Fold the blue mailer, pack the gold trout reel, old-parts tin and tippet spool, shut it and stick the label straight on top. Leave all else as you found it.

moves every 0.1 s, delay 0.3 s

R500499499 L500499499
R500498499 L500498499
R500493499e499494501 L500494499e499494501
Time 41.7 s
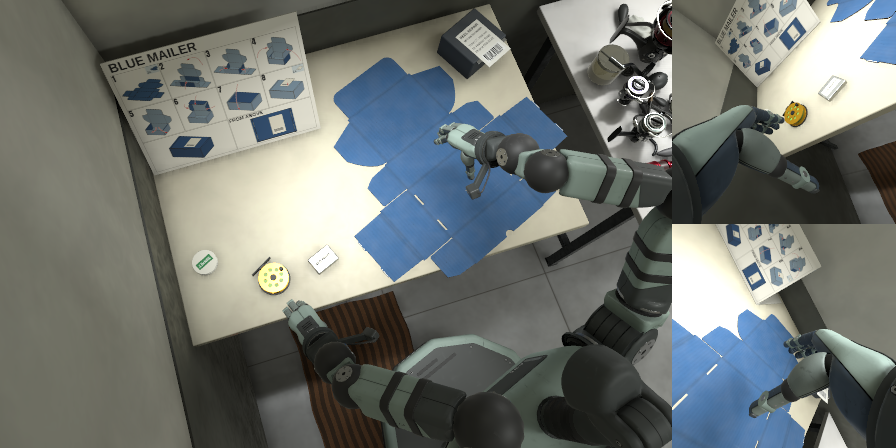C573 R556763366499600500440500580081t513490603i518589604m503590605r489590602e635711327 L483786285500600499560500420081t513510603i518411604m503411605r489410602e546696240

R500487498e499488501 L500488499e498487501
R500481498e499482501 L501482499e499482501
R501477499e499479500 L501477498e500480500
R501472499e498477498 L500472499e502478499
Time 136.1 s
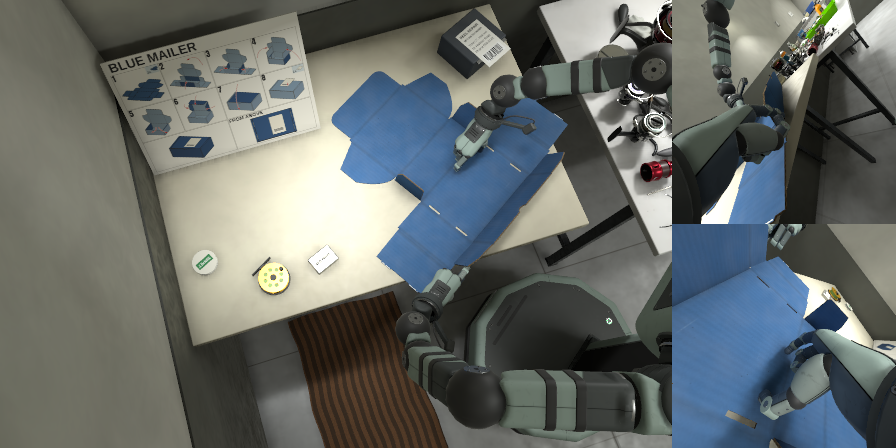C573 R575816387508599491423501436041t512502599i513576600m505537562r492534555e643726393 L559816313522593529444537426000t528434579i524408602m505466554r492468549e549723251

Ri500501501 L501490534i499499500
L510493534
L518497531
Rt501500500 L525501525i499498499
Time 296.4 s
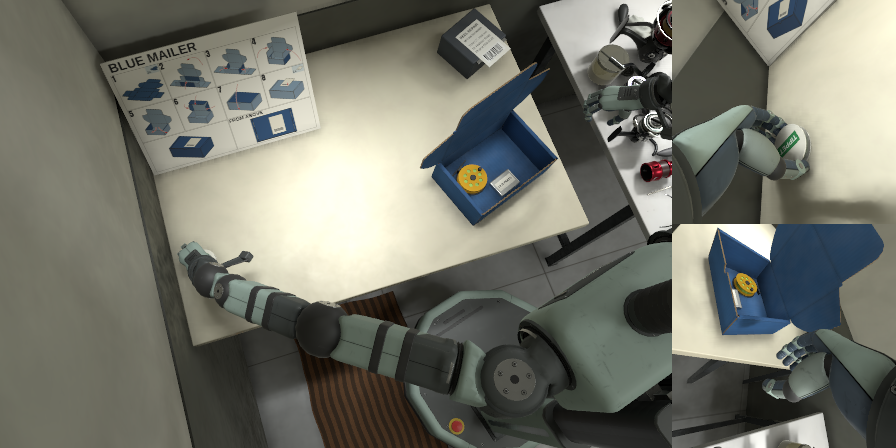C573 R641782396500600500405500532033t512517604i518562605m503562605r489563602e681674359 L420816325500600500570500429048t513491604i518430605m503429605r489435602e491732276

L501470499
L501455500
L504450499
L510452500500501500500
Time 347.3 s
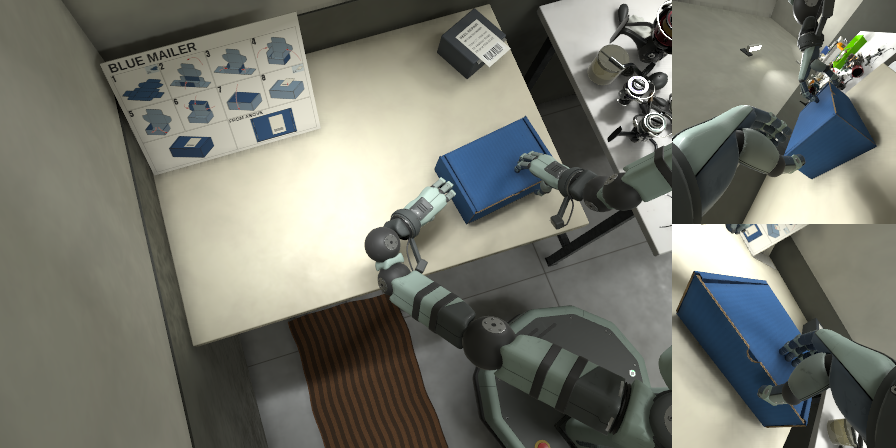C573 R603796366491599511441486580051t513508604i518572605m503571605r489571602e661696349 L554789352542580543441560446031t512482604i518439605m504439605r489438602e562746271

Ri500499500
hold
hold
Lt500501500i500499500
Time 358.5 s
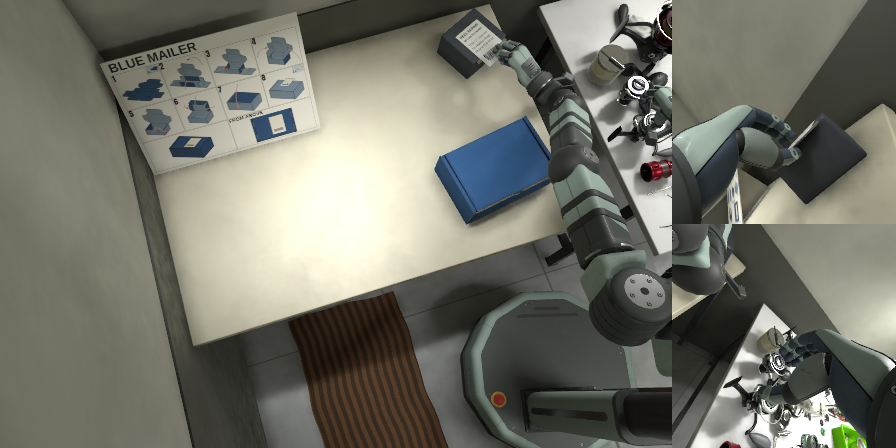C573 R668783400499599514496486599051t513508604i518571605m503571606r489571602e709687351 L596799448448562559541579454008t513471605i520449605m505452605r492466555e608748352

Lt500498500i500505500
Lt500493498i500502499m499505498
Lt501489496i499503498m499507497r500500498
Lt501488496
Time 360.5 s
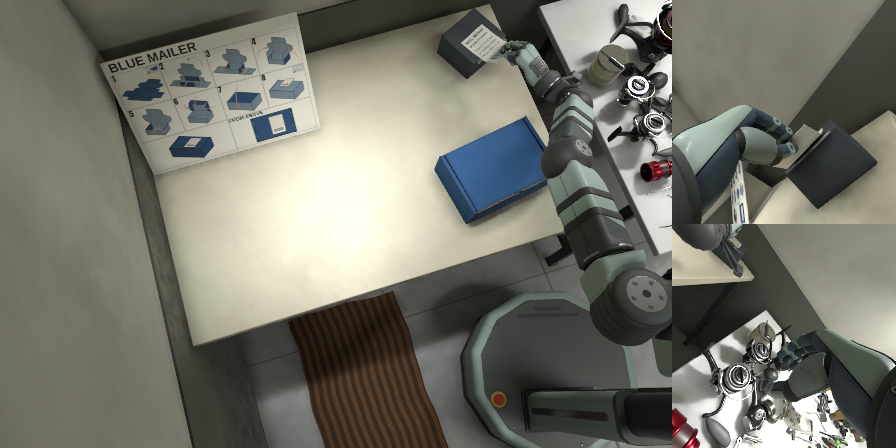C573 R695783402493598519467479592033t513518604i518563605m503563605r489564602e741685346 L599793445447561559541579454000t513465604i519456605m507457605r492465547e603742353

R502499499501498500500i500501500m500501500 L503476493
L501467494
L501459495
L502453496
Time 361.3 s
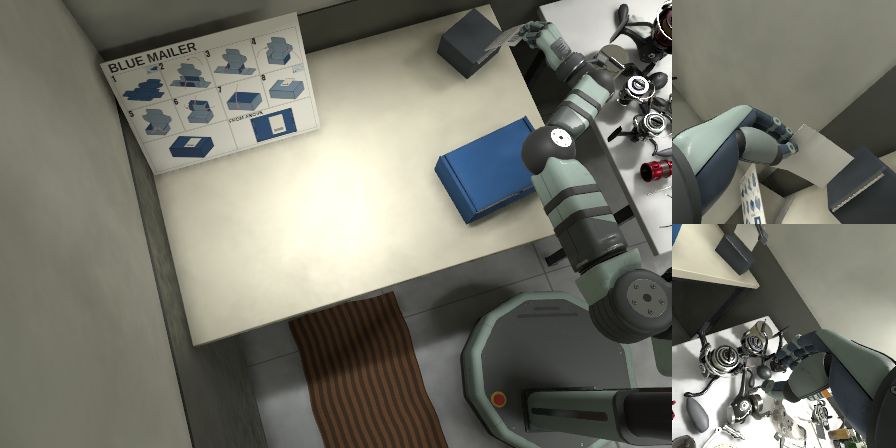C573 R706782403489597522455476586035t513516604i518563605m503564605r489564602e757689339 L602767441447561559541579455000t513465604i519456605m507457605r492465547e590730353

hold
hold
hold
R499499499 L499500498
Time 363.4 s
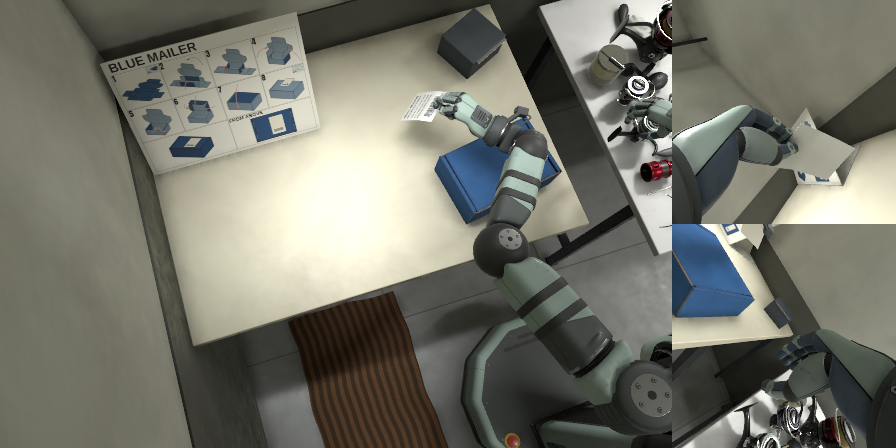C573 R658782390482597517429476566035t513516604i518563605m503564605r489564602e730688347 L547765392431561538554579471000t513465604i519456605m507457605r492465547e565729308

B491502524
hold
hold
hold
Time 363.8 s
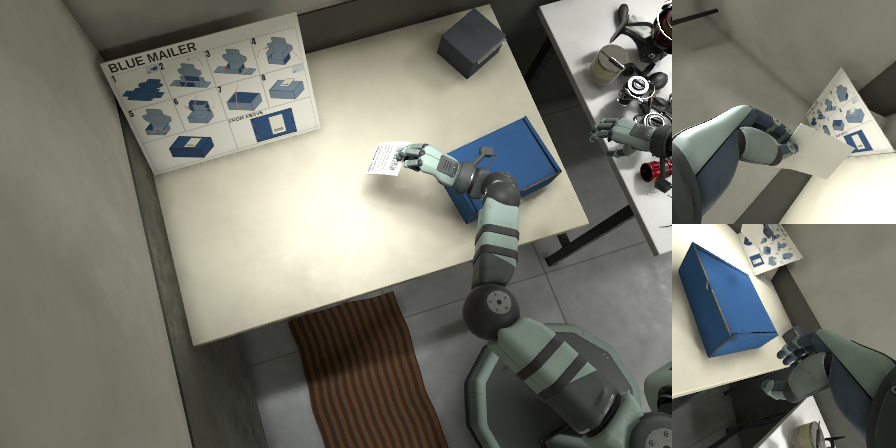C573 R639782379480597514421476556035t513516604i518563605m503564605r489564602e715688347 L530765365426561528557579479000t513465604i519456605m507457605r492465547e559729283

hold
hold
hold
hold
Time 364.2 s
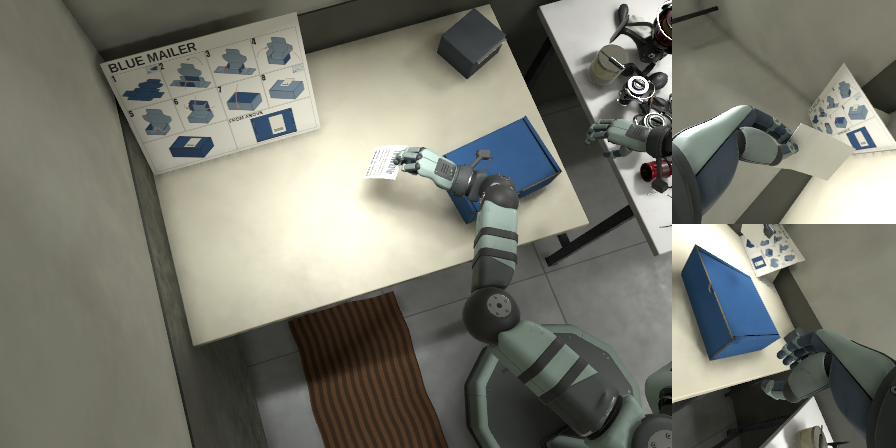C573 R639783380480597514420476555035t513516604i518563605m503564605r489564602e713689347 L529765365426561528558579479000t513465604i519456605m507457605r492465547e559729280

hold
Lt501489496m498508496r500499500
hold
R497499501500499500500 L505499499500501500500
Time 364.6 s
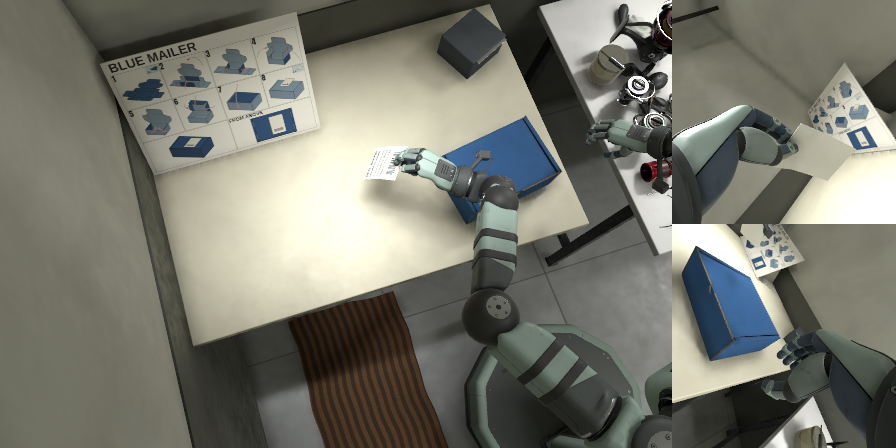C573 R639782379480597514420476555035t513516604i518563605m503564605r489564602e714688347 L529765365426561528558579479000t513465604i519456605m507457605r492465547e559729280

R485497510501493501500 L523499502499507501500
R473496519502488503500 L541500505499513502500
R467496523501486503500 L549501508498516503500
R467496523501485503500 L549501508498516503500
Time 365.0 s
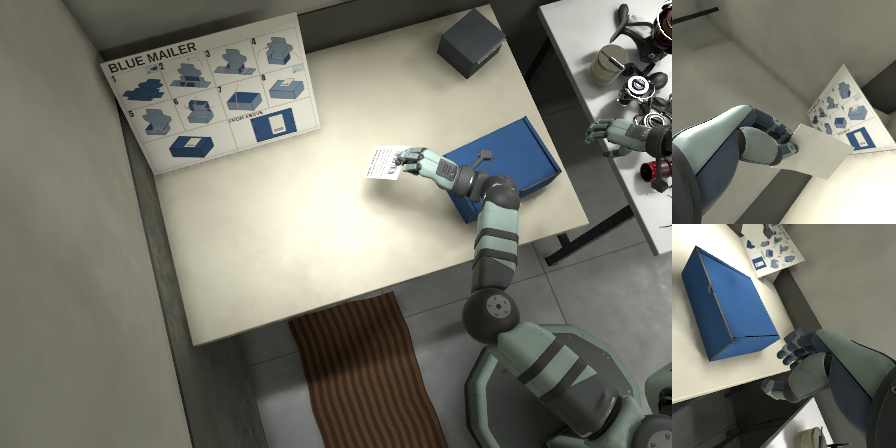C573 R638782380480597514419475554035t513516604i518563605m503564605r489564602e713689347 L531765365426561529557579478000t513465604i519456605m506457605r492464547e559729280

R467496523501485504500 L549499508498516502500
R467496523501485504500 L549500507498516502500
R466496523501485504500 L550499507499516502500
R469496521502487503500 L549500507499516503500
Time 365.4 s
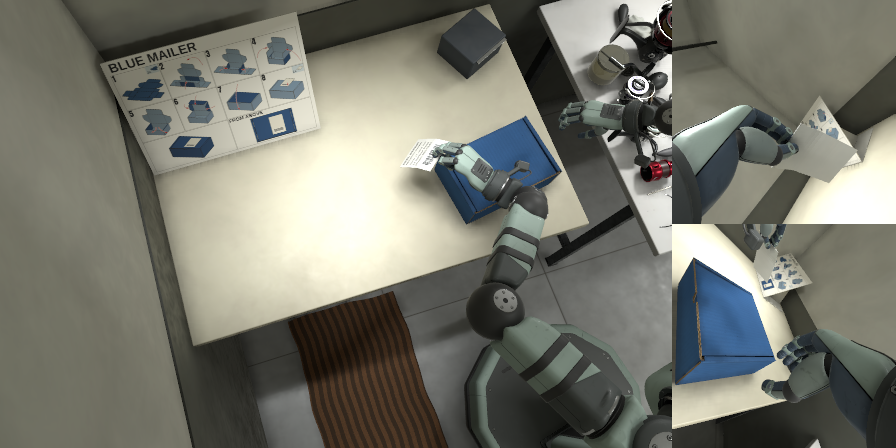C573 R623781391473596510411471535035t513516604i518563605m503564605r489564602e705694350 L552766369432559544547580463000t513465604i519456605m506457605r492464547e560726282

R482497512501493502500 L549500508499516503500
L549500508499516503500
L549499507499516503500
L544499506500514502500
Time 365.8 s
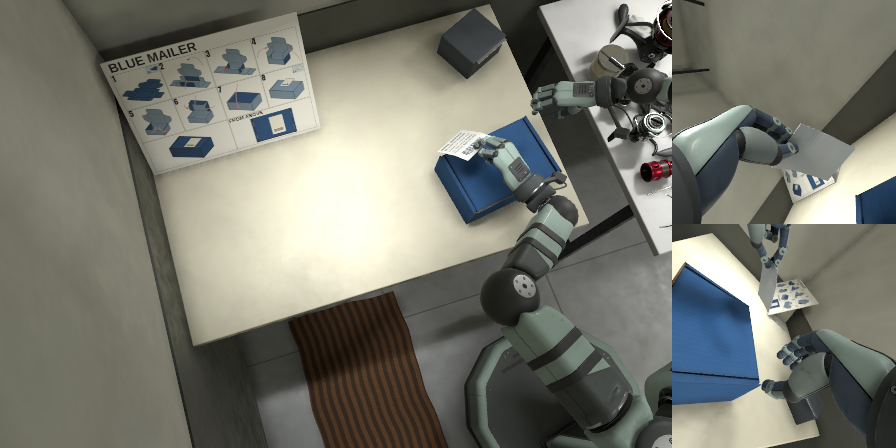C573 R610780400467594506407467516035t513516604i518563605m503564605r489564602e693707353 L574766373442558558533581452000t513465604i519456605m506457605r492464547e565721287

L526499503500509501500
L508500500
hold
hold
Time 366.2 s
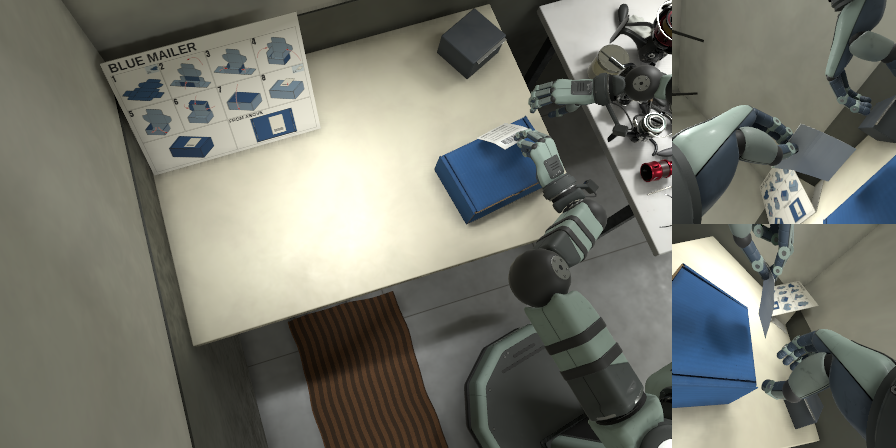C573 R610779400466594505407466516035t513516604i518563605m503564605r489564602e692708353 L593766377454556569519582446000t513465604i519456605m506457605r492464547e575714293

hold
hold
R501498499
hold
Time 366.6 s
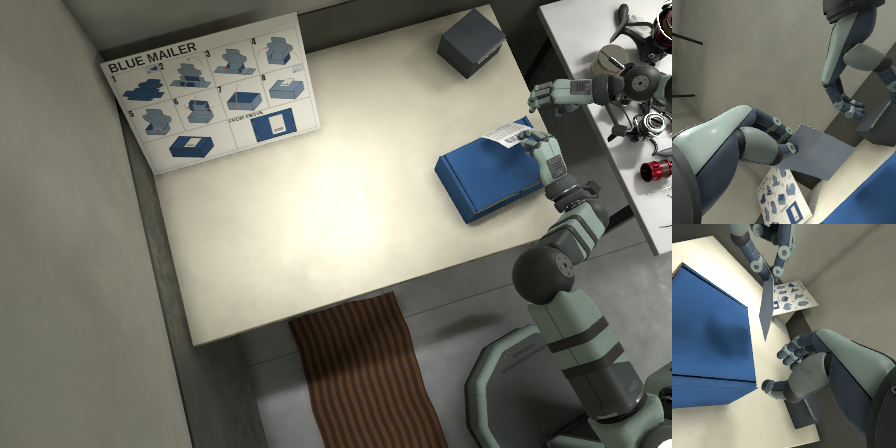C573 R609779401466594505407466516035t513516604i518563605m503564605r489564602e692708353 L594766377455557569518582445000t513465604i519456605m506457605r492464547e576713294

hold
R500499498 L500501498
L502513496
L505524494
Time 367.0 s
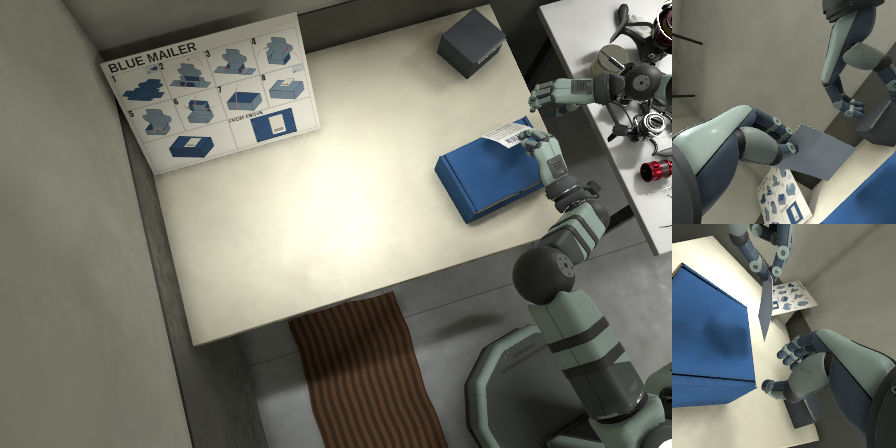C573 R610779401466594505407466516035t513516604i518563605m503564605r489564602e692708353 L594766377455557569518582445000t513465604i519456605m506457605r492464547e576713294

L507526492
L506523490
L505520488
L505519488
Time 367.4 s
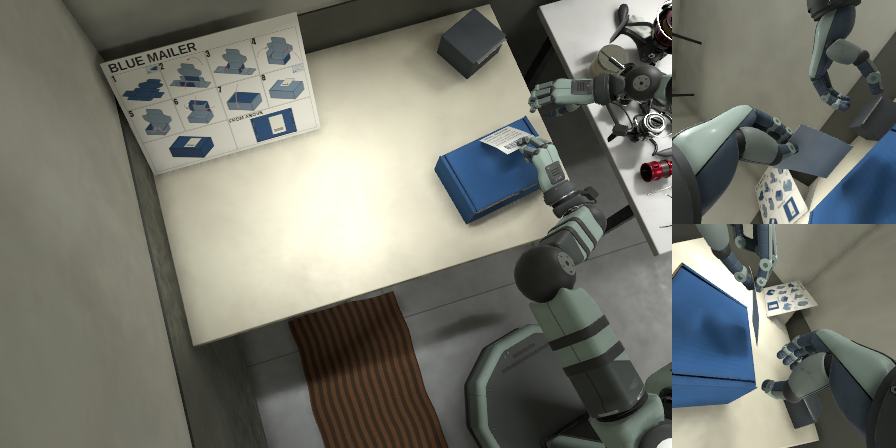C573 R610779401466594505407466516035t513516604i518563605m503564605r489564602e692708353 L595773375455557569518582445000t513465604i519456605m506457605r492464547e578716295

L505517489
L504516490
L503515492
R500499498 L502514493
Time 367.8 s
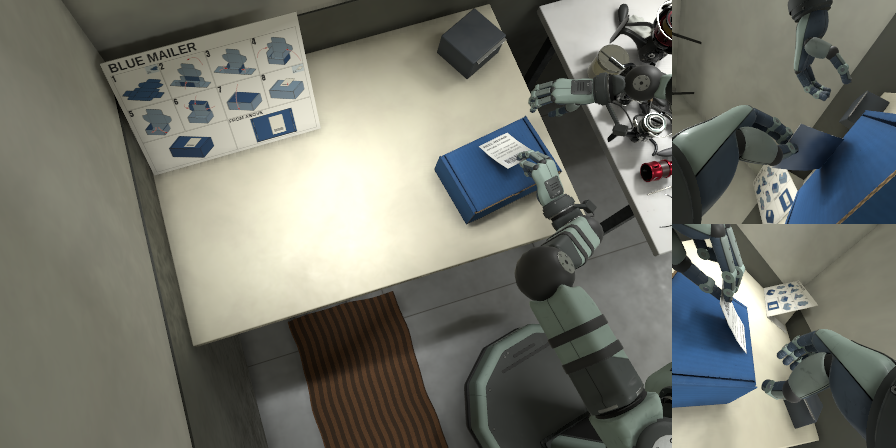C573 R610779401466594505407466516035t513516604i518563605m503564605r489564602e692708353 L598782371455557569518582445000t513465604i519456605m506457605r492464547e580722296

L502514494
L502513494
L502508495
hold
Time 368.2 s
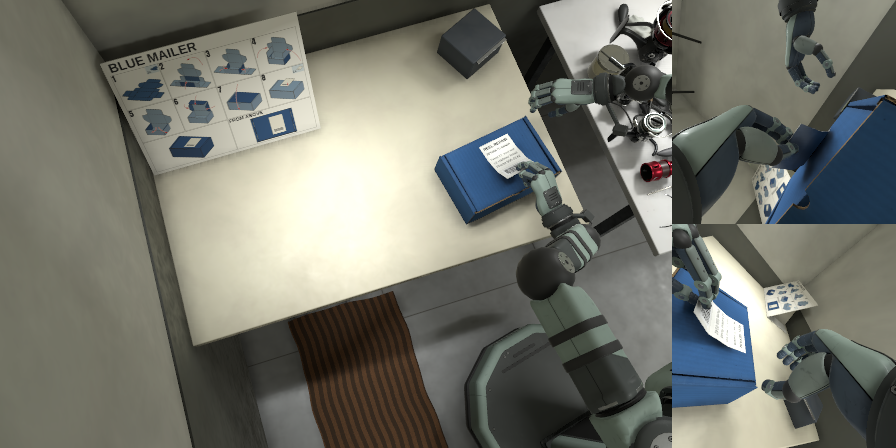C573 R610779401466594505407466516035t513516604i518563605m503564605r489564602e692708353 L599789368455557569518582445000t513465604i519456605m506457605r492464547e582727297

hold
hold
hold
L499499499
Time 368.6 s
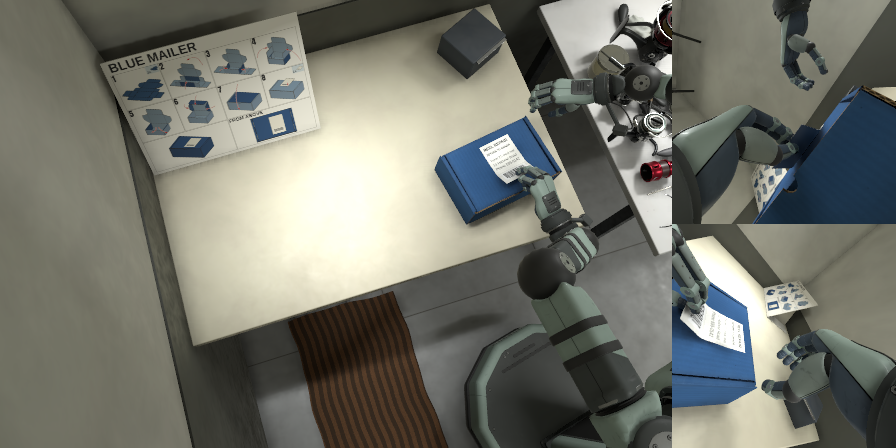C573 R610779401466594505407466516035t513516604i518563605m503564605r489564602e692708353 L600792367455557569518582445000t513465604i519456605m506458605r492464547e583729297

hold
hold
R483504491
R466508483
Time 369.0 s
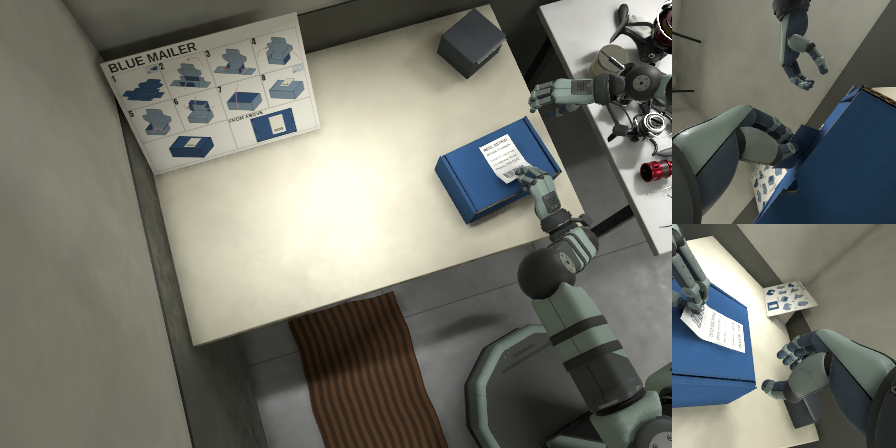C573 R610779401466594505407466516035t513516604i518563605m503564605r489564602e692708353 L599792367455557569518582445000t513465604i519456605m506458605r492464547e583729297

R458510479501499500500
R458510479
R461511481
R465511483
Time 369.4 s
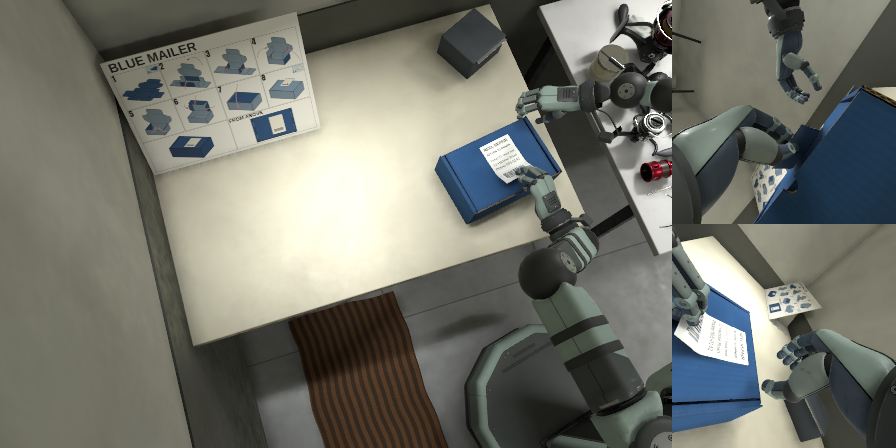C573 R601782397466594505407466515035t513516604i518563605m503564605r489564602e687710352 L599792367455557569518582445000t513465604i519456605m506458605r492464547e583729297

R476511487
R489511492
R497507496
hold
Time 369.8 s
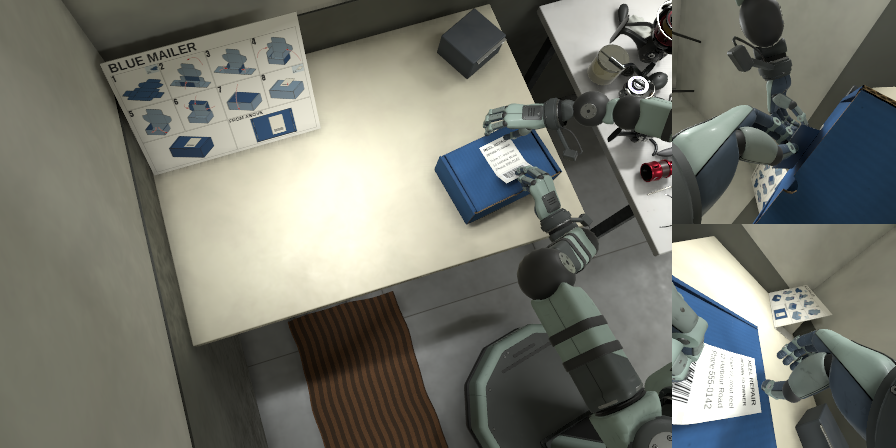C573 R584787389466594505407466515035t513516604i518563605m503564605r489564602e675716348 L599792367455557569518582445000t513465604i519456605m506458605r492464547e583729297

hold
hold
R500504499500501500500 Lt500489496m498506497
R501509500
R501509499
